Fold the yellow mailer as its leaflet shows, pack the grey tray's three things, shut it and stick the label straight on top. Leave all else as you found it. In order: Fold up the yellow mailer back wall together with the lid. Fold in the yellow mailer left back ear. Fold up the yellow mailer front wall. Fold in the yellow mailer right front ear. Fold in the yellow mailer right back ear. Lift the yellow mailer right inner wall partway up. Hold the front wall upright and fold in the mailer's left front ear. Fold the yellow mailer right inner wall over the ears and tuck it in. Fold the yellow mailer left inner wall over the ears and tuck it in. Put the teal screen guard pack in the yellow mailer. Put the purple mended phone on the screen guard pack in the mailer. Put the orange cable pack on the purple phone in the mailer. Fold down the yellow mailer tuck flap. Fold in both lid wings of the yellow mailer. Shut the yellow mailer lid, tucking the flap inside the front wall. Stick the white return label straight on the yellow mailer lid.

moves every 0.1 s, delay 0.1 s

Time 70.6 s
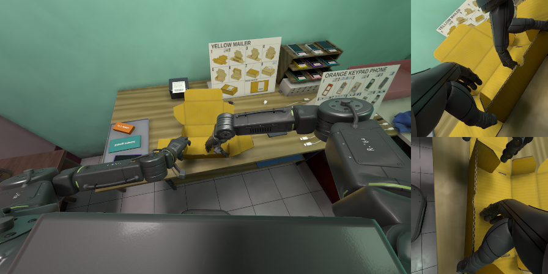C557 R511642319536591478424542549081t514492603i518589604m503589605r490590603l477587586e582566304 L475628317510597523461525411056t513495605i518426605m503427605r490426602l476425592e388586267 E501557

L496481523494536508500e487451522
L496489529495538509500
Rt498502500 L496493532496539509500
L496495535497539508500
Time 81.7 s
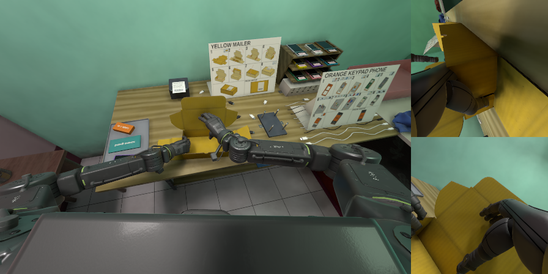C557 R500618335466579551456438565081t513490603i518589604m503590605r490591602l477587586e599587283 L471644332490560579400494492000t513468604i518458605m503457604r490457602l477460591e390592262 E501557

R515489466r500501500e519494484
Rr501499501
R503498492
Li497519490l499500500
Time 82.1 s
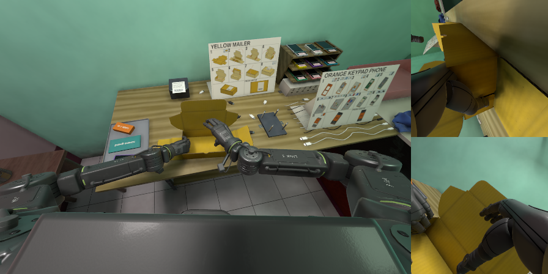C557 R503615327466579551456438565081t513490603i518589604m503590605r490591602l477587586e603586279 L471644332490560579400494492000t513468604i518458605m503457604r490457602l477460591e390592263 E501557

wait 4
R500500499
hold
hold
R519495506495497496500t500504501i499490501m500495500r500495500l500496502
R539490513489494491500t500509501i499485501m500489500r500490500l500492504
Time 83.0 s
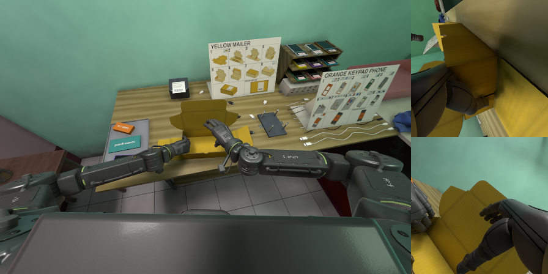C557 R504616326466579551456439565081t513490603i518589604m503590605r490590602l477587586e604585279 L471644332490560579400494492000t513468604i518458605m503457604r490457602l476460591e390592263 E501557

R554485518485492488500t500511501i500486501m500487500r500488500l500490505
R559484519484492488500t500512500m500488500r500489500l500495502
R559483519484492488500t500504500i500497500m500499500r500492500l500496501e528433486
R558483519484491488500t500514500i500491500m500497500e520434488
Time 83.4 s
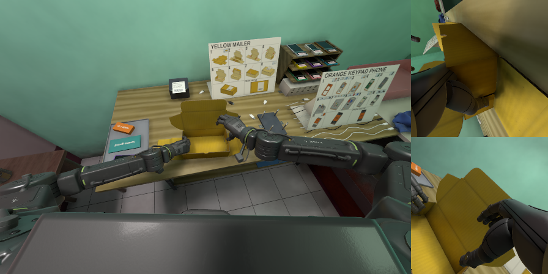C557 R521612332474590535443456569060t513503605i518574605m503576605r490577602l477577591e616564275 L470644332490560579400494492000t513468604i518458605m503457604r490458602l476460591e389592263 E501557

R553485516486490490500t500502500i500499500m500499500e514440490
R549488514489488492500t500512500i500495500m500495500e508448491 Le501502499
R544492510492486494500t500497500i500504500m500498500e504460491
R538497507497484498500e504482490 Lt503471486l501501500
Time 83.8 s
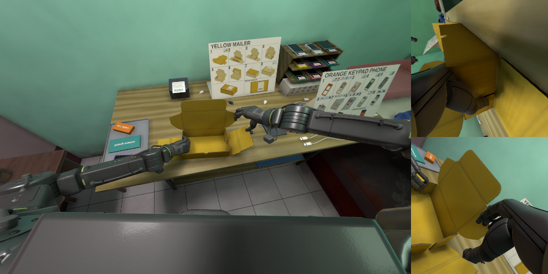C557 R537609336481596520432473568051t513509605i518570605m503575605r490573602l477575591e620549272 L471644332490560579400494492000t513468604i518458605m503457604r490457602l476460591e389592263 E501557

R531501503501481501500e507505486
R527505501503479503500e508522484 Le501501499
R530508499505474505500e505532486
R536512498507468506500e502531492
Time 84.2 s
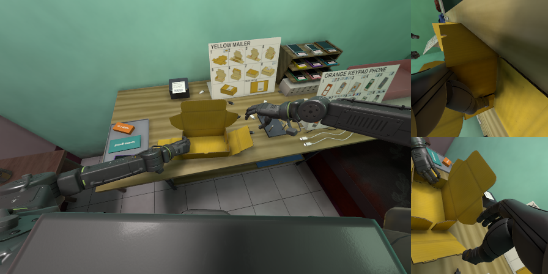C557 R549609338479597514419475553054t513507605i518573605m503573605r490573602l477575591e622547268 L471644332490560579400494492000t513468605i518458605m503458604r490458602l477460591e390592263 E501557

R537520498510466509500e498529500
R531532500513469510500
R520544502514476510500
R510551502514484510500e486542512
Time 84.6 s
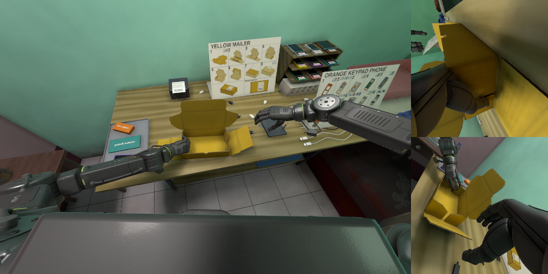C557 R561617338465593513408463515054t513506605i518573605m503574605r490573602l477575591e621560268 L470644332490560579400494492000t513468605i518458605m503458604r490458602l477460591e389592263 E501557

R499551501511490510500e484546509
R491547499508495511500e482549506
R481536499505497512500e481544504
R473522498504498513500e483537502
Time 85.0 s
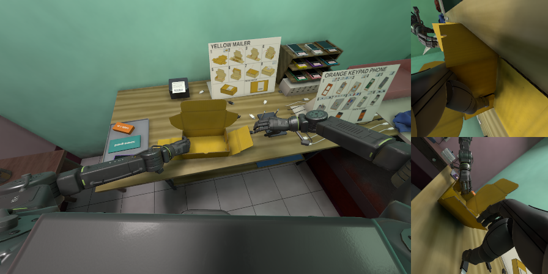C557 R561631339453586518412452500054t513506605i518573605m503574605r490573602l477575591e617571270 L470644332490560579400494492000t513468605i518458605m503458604r490458602l477460591e389592263 E501557

R467505498504497513500e485530501
R463492498504496513500e486526499
R461486499504494514500e483527501 L499502500500500500500i497521489m501504498r500501500
R459486499504492514500m501500501e478530504
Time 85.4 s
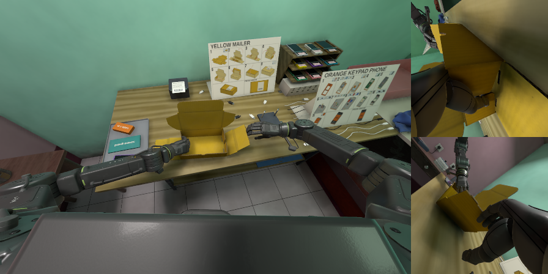C557 R552635339439577520421439495054t513506605i518573605m503573605r490573602l477575591e611582270 L470644332490560579401494492000t514467604i518457606m503458604r490459601l477460591e389592262 E501557

R458491499504491514500e473532507
R460493500504491512500e470531508
R463496499504492508500e473525509 Lt501473486i497523488
R465499499504493502500
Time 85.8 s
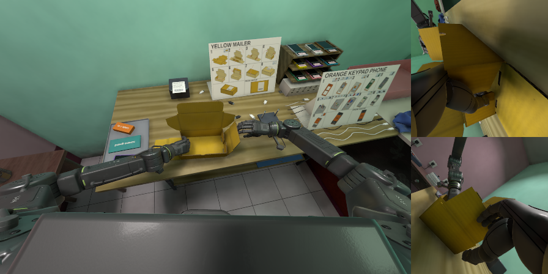C557 R539631338426565517433427485054t513506605i518573605m504573606r490573602l477575591e604592271 L470644332490560579400494492000t514466604i518456606m504458605r490459601l477460591e390592262 E501557

R466501498503496495500
R466502498502498488500
R474502498501500488500
R484501498
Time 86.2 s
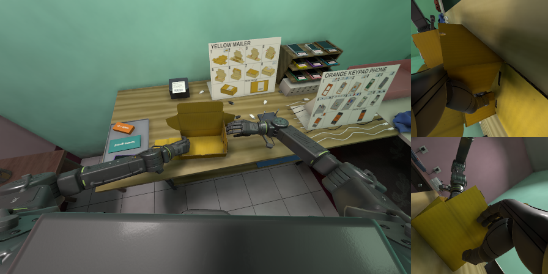C557 R526631338428568515431431478054t513506605i518572605m504573606r490573602l477575591e599596274 L470644332490560579400494492000t514466604i518456606m504458605r490459601l477460591e390592262 E501557

R493500499500501496500
R497500499i500503501
Ri500504501
Ri500505501
